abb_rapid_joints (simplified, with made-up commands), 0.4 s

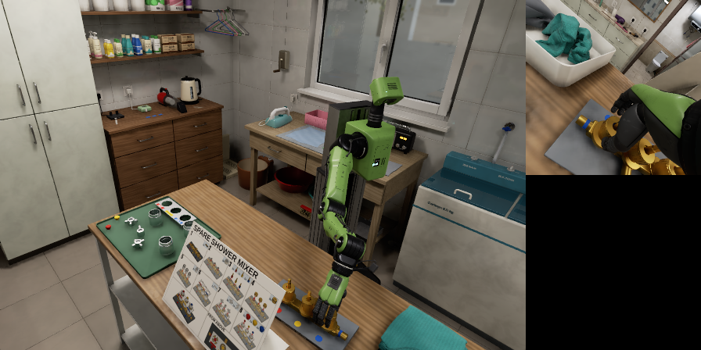R joints 51 36 53 -79 38, 617 -571 901, 0 0 -100, 47 -88 0, 55, tips 15 16 124, 21 85 126, 4 88 125, -13 95 122. Torso joints 637. Base. Camera 1180 -1098 1775, -80 38 -47, 42 91 3
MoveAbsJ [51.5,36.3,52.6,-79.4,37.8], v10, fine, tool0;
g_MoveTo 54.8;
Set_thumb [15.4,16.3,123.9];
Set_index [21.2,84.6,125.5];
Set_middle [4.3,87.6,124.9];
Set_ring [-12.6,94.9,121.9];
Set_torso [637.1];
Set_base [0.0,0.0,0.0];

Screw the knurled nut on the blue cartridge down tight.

MoveAbsJ [50.7,33.8,55.9,-80.1,35.8], v100, fine, tool0;
g_MoveTo 51.7;
Set_thumb [15.4,13.3,124.9];
Set_index [20.7,79.9,125.6];
Set_middle [4.3,80.2,124.9];
Set_ring [-12.6,80.6,121.9];
Set_base [-0.1,0.0,0.0];
